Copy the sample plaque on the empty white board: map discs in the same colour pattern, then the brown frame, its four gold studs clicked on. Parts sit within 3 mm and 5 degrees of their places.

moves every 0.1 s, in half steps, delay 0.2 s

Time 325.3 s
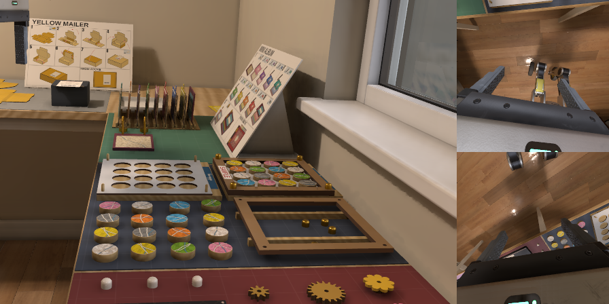C516 R405539423500600500514500599110e375493357 L396539498500600500486500401110e359470558

hold
B501500503
B505500511
B511500523
B516501534
B521501545
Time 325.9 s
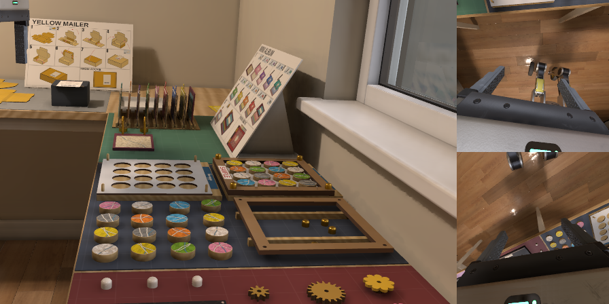C516 R406539425500600500512500599110e377493358 L396539500500600500488500401110e358470559

R500500503 L499500502 B525501554
B529501562
B532502569
L500502503 B535502574
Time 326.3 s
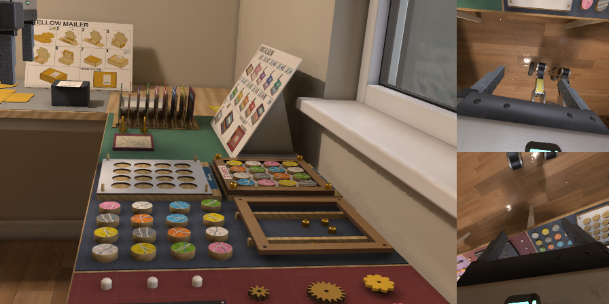C516 R418539438500600500498500600110e397493367 L398539511500600500502500400110e352470564

B537503578
B537503580
B537503580
R499500502 B536503578
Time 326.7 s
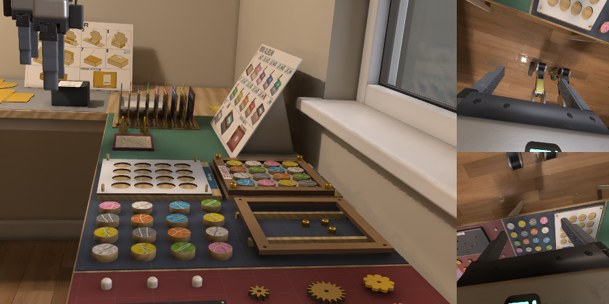C516 R434539463500600500476500597110e427493388 L397539530500600500525500403110e341470570

B534502574
B532502569
L498498499 B529502563
B526501555
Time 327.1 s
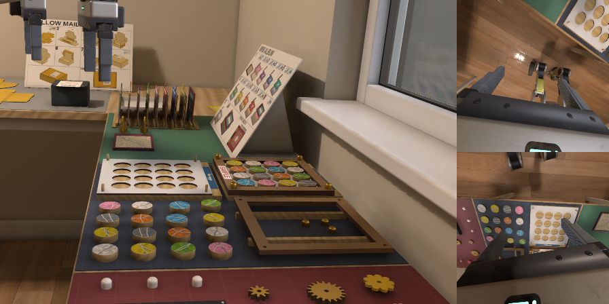C516 R443539491500600500454500589110e454493417 L392540548500600500546500411110e328470575

L500500500 B521501546
B517501536
R500498497 B512500525
L501500498 B506500513
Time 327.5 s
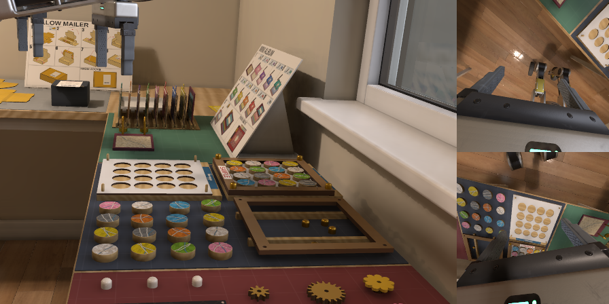C516 R445539511500600500441500581110e469493441 L386539559500600500559500419110e318470576

R502500497
hold
hold
R500500500
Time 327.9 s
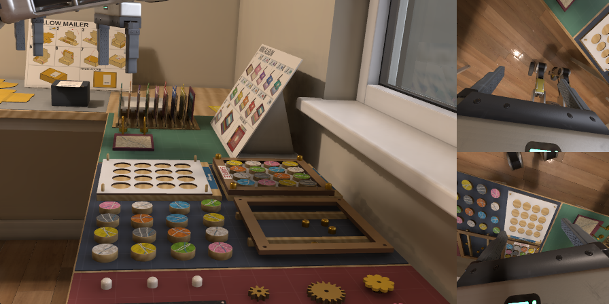C516 R445539515500600500438500579110e472493449 L385539561500600500562500421110e316470576

hold
hold
R503514482500500500460
R507530460500502500460
R512548434500504500460
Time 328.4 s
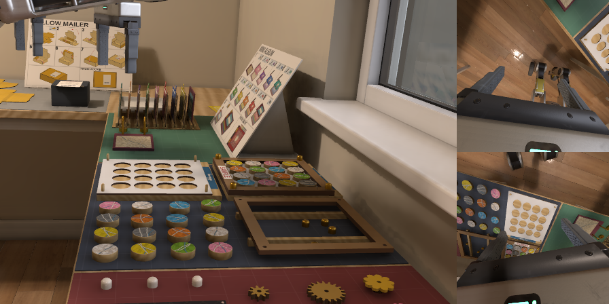C516 R445539515500600500438500579110e472493448 L385539561500600500562500421110e316470576

R515558416500504500473
R517566405
R516570399500504500500
R516572399
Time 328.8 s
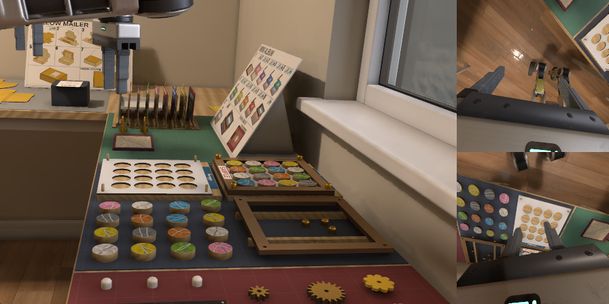C516 R448550500500600500440500580045e475498436 L385539561500600500562500421110e316470576

R516572399499504502500
R516572399497504500500
R517572398498504499500
R517572398500504500500
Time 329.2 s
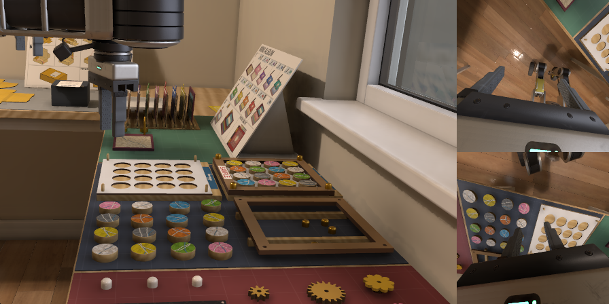C516 R451565478500600500442499582045e475507413 L385539561500600500562500421110e316470576

R518570400500504500500
R514566408500504500500
R513562420500504500500
R510554440
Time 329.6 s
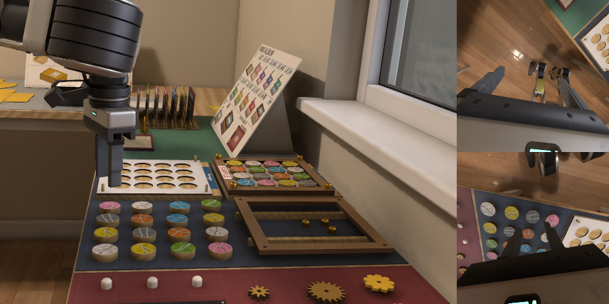C516 R454581457500600501445500583045e465513389 L385539561500600500562500421110e316470576

R507546460498502499500
R503534480
R502522491
R501510498
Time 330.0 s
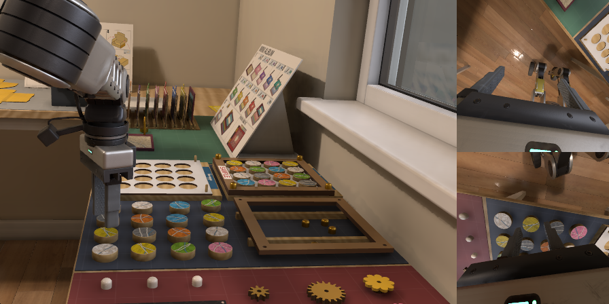C516 R455592445500600500446500584045e456513377 L385539561500600500562500421110e316470576

R500504500
hold
hold
hold
hold
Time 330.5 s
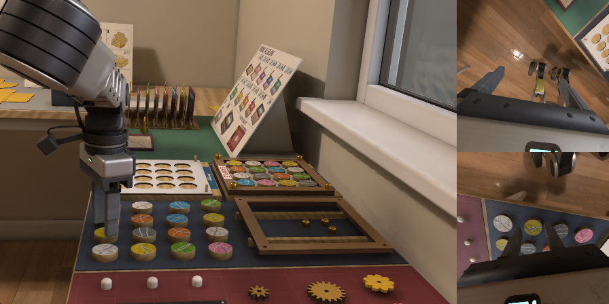C516 R456594445500600500446500584045e456514377 L385539561500600500562500421110e316470576

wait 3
R502510501
R502520501
R502518501
R502508501500500500460
R500502500499500502460
R500502500499500502460
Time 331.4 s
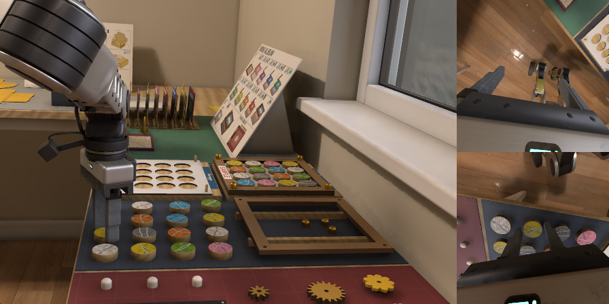C516 R456597445500600500446500584045e457515378 L385539561500600500562500421110e316470576

R500500500500500500500
R500498500
R499482502500502500500
R501464508500506500500
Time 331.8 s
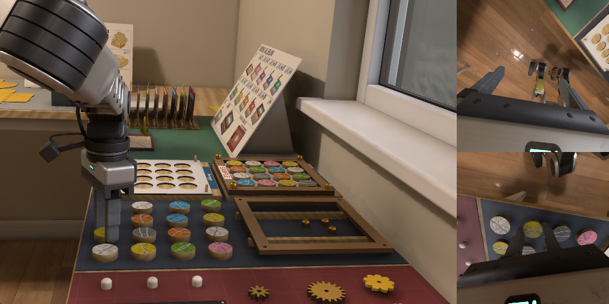C516 R456597445500600500446500584036e457515378 L385539561500600500562500421110e316470576

R507456530500526500500
R515460556500548500500e538496546
R522476584500572500500e557500581
R526492602500588500500
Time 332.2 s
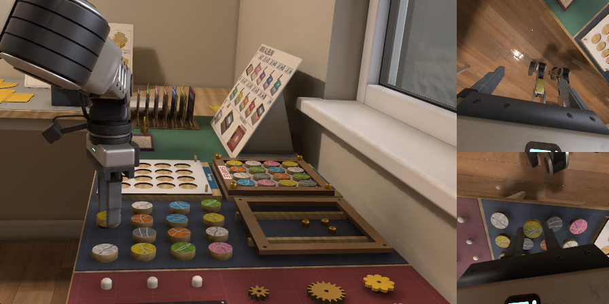C516 R457590449500600500458500591036e458514379 L385539561500600500562500421110e316470576

R524500611500594500500
R524500614500596500500
R526500612501596498500
R526500612501596498500
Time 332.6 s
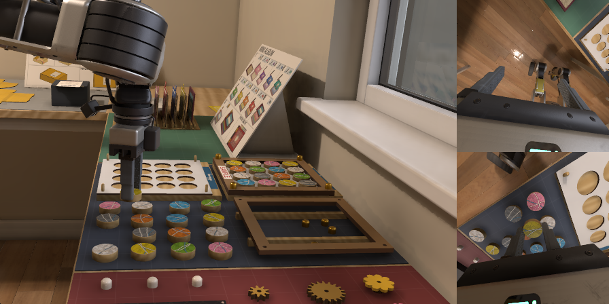C516 R462588471500600499520501598036e471515399 L385539561500600500562500421110e316470576

R526500612501598498500
R526500612501598498500e504508604
R527500610501596498500
R528500612501596498500
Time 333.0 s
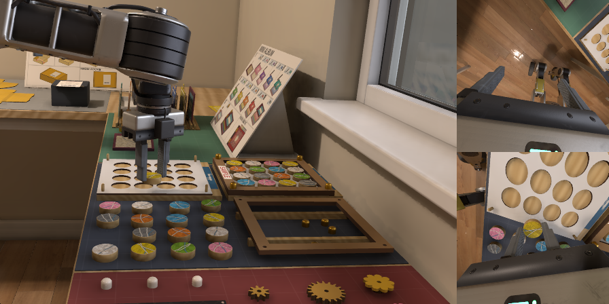C516 R468588495500600499579501561036e476519422 L385539561500600500562500421110e316470576

R528502612501596498500
R527500610501596498500
R526500602501588498500
R523500590501578498500
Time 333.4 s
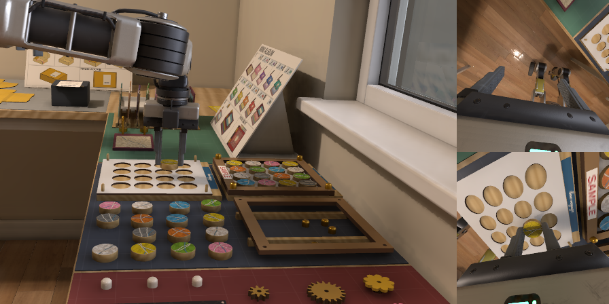C516 R474588519499600499600501495036e474521445 L385539561500600500562500421110e316469576

R519504564502558497500
R513508542502538497500
R510512520501520498500
R505514506
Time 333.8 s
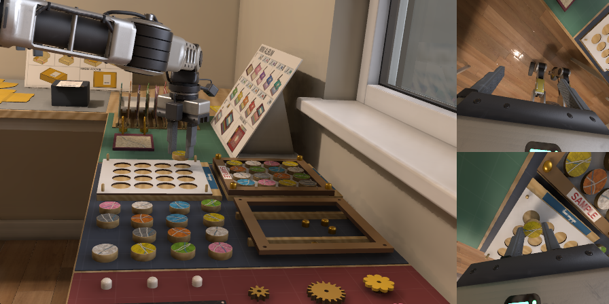C516 R478588535499600500585501447036e466522464 L385539561500600500562500421110e316469576

R504510501
hold
R500500500
hold
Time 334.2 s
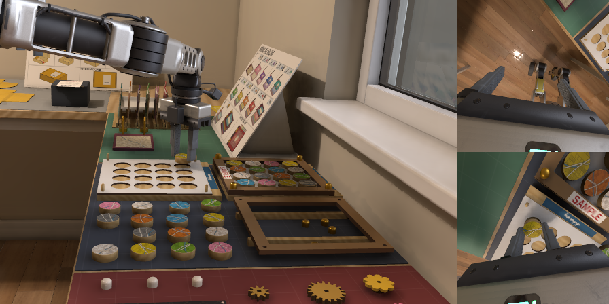C516 R479590537500600500582501442036e464524467 L385539561500600500562500421110e316470576

hold
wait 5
R500508500
R498516499498498499500
R498518499
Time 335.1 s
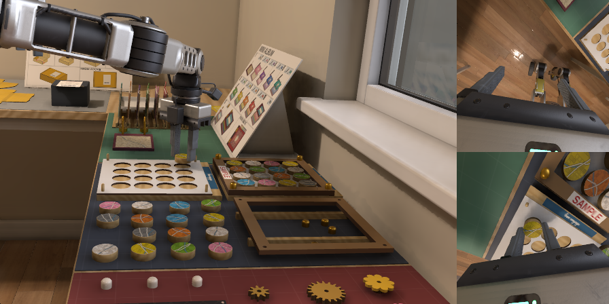C516 R479590537500600500582501442036e464524467 L385539561500600500562500421110e316470576

R500512500
R500508500
R500506500500500500510
R500502500500500500509
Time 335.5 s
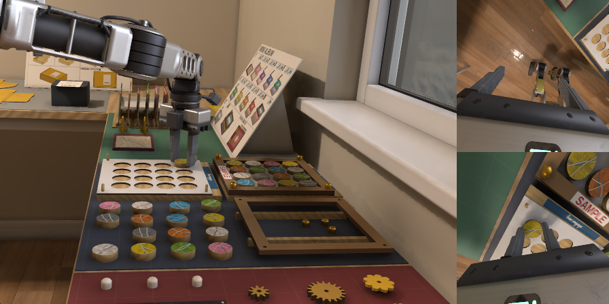C516 R479593537500600500582500443036e463525468 L385539561500600500562500421110e316470576

hold
hold
R500496500
R500480497
R497466490500504500500
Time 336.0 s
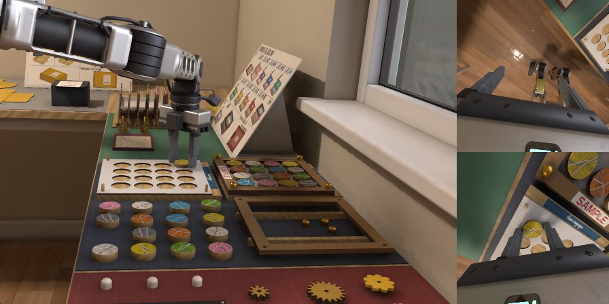C516 R479594537500600500582500443045e463525468 L385539561500600500562500421110e316470576

R493472467500520500500
R489490439500536500500
R484500408500552500500
R479502389500564500500
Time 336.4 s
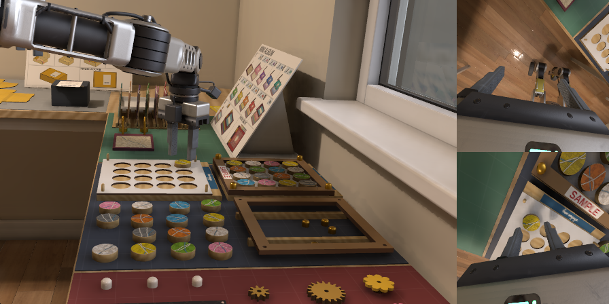C516 R479589536500600500581500441045e466523464 L385539561500600500562500421110e316470576

R474502378499570502500
R473502377500570503500
R476500376499570502500
R476500379499570502500e503488387
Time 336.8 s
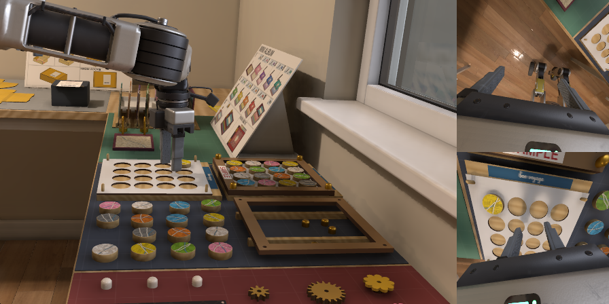C516 R474589512501600500545500411045e474523441 L385539561500600500562500421110e316470576

R479502389499566502500e494490395
R480504400499558502500e487494405
R484514425499542502500
R491522453497526500500
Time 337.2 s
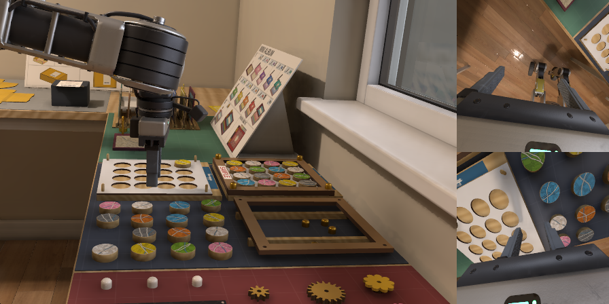C516 R468589487500600501497501400045e475522416 L385539561500600500562500421110e316470576

R495524476497514500500
R499518492
hold
R500502500
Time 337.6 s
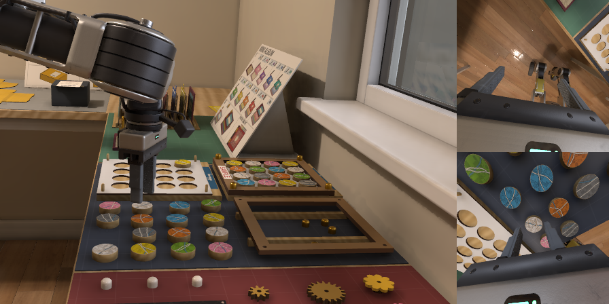C516 R466592476500600500474500403045e472522406 L385539561500600500562500421110e316470576

hold
hold
R500512500
R500520500
R500518500502500501500
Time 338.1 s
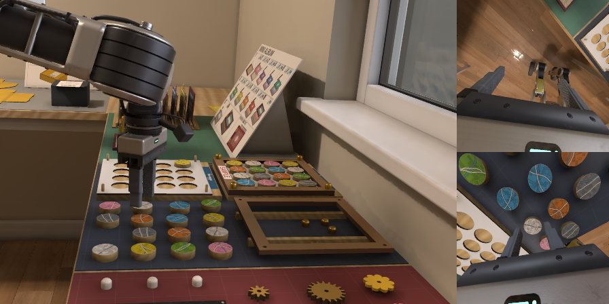C516 R466593476500600499474499403045e472523406 L385539561500600500562500421110e316470576

R500510500503500500460
R501504498501500498460
R500502500500500500463
hold
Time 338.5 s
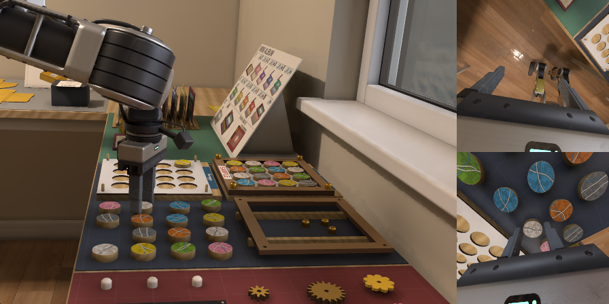C516 R466597476500600500474500403037e472524406 L385539561500600500562500421110e316470576

R500498500
R502482501
R502462507500496500500
R508456526500480500500
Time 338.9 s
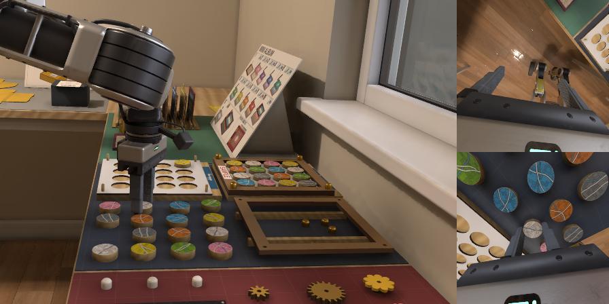C516 R465597476500600500474500403036e472524406 L385539561500600500562500421110e316470576

R514460551500464500500
R522476577500448500500
R527490593500438500500
R528500599500432500500
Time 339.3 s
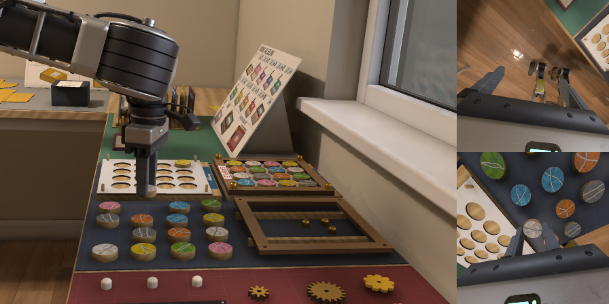C516 R467589481500600500488500401036e474522410 L385539561500600500562500421110e316470576

R528500599501432498500e502496597
R527500600501432498500
R528498599501432498500
R526500592501436498500
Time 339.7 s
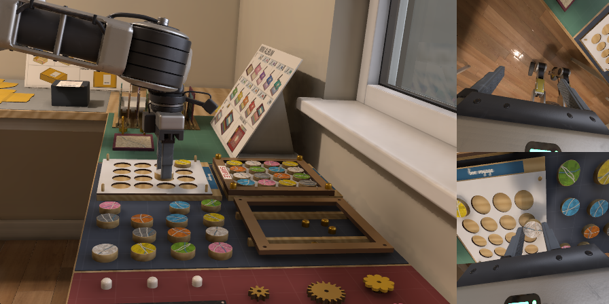C516 R473588499499600499529500404036e476522430 L385539561500600500562500421110e316470576

R524502581503444500500
R518504559503458500500
R514508538501472498500
R508512519501486498500
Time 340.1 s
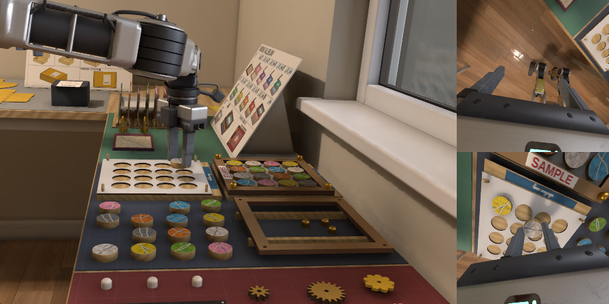C516 R479588521499600500573500432036e472522450 L385539561500600500562500421110e316470576

R502514507
R500510500
R500504500
hold
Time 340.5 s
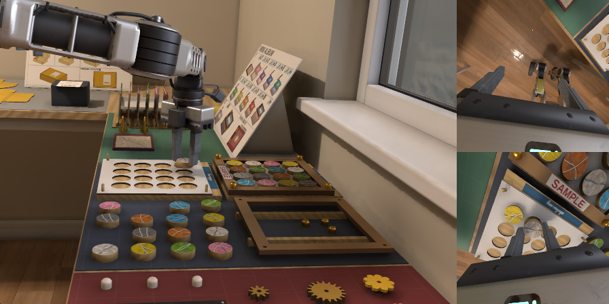C516 R481590526500600500581500442036e470523455 L385539561500600500562500421110e316470576

hold
R498510499
R498518499
R498518499
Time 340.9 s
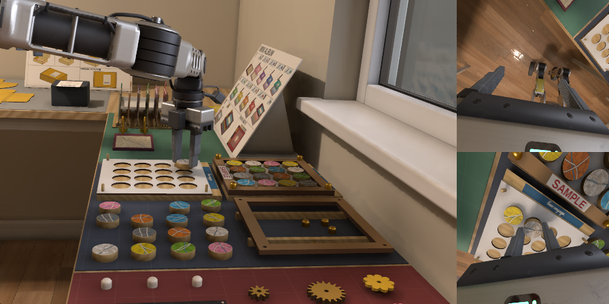C516 R481590526500600500581500442036e470523456 L385539561500600500562500421110e316470576

R500512500
R500508500
R500504500500500500510
R500502500500500500509
